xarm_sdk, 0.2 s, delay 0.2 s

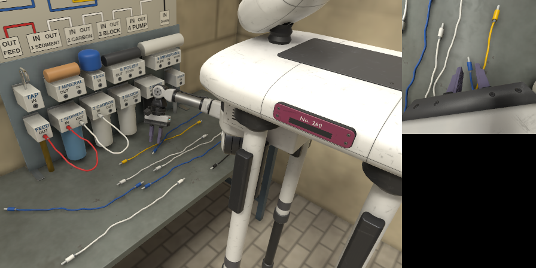R 750 -87 61, -19 38 -90, 90 44 0, 28. Base. Camera -154 637 855, 54 -63 -55, -74 -67 3
arm.set_servo_cartesian([749.8, -86.9, 60.5, -179.9, -25.2, 116.4])
arm.set_gripper_position(219)
base.move(0.0, 0.0, 0.0)

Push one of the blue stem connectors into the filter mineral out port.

arm.set_servo_cartesian([746.9, -82.5, 36.7, -179.6, -21.3, 114.0])
